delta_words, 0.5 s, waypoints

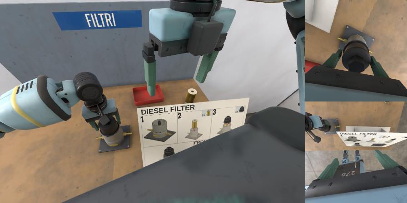R 54 144 192, 0 100 0, 93 0 36, 110. L -195 421 260, 0 100 -1, -94 -1 -35, 83. Base. Head -21 47. Camera 558, 0 73 69, 100 0 0

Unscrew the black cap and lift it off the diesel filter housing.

R right 0 tipaway 0 L down 1 near 1 cw 51 close 39
